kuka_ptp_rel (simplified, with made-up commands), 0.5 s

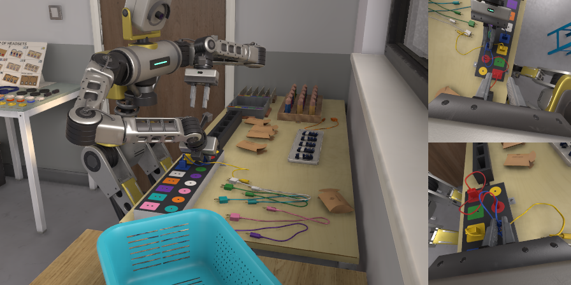R joints 59 58 -78 113 -69 55 -66, 346 -94 808, -17 72 -68, 97 24 0, 11. L joints 86 32 -72 140 -93 82 32, 261 8 951, 10 -41 -91, -97 -24 0, 33. Torso joints 330. Base. Camera 981 -1195 1320, -45 82 -34, 88 48 0

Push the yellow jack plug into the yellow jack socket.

R: PTP_REL {A1 -0.13, A2 -0.15, A3 -0.05, A4 -0.17, A5 -0.05, A6 -0.12, A7 -0.10}
R: GRIP(21.7)
L: PTP_REL {A1 -0.03, A2 -0.01, A3 -0.02, A4 -0.06, A5 -0.01, A6 -0.01, A7 -0.06}
